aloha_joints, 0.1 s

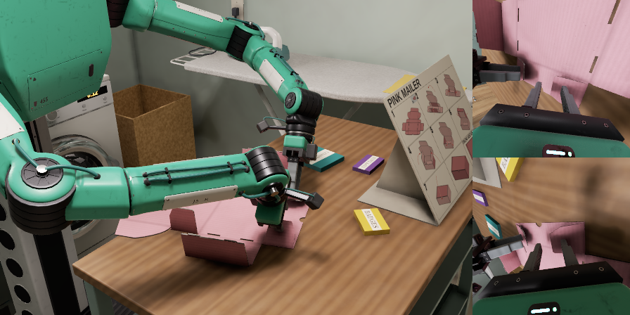R joints 62 18 -78 71 92 -61 -145, 643 38 43, -8 57 -82, 11 -81 -57, 40. L joints 60 43 -79 88 94 -53 -138, 626 153 42, 8 -56 -83, -11 82 -56, 40. Torso joints 684. Base. Camera 987 -801 633, -42 79 -44, 89 45 -5
[1.044, 0.755, -1.382, 1.537, 1.632, -0.929, -2.406, 0.37, 1.079, 0.316, -1.360, 1.238, 1.608, -1.070, -2.539, 0.36, 0.684, 0.000, 0.000, 0.000]

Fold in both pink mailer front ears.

[1.118, 0.791, -1.401, 1.592, 1.582, -1.031, -2.321, 0.37, 1.150, 0.349, -1.390, 1.303, 1.557, -1.143, -2.447, 0.36, 0.684, 0.000, 0.000, 0.000]
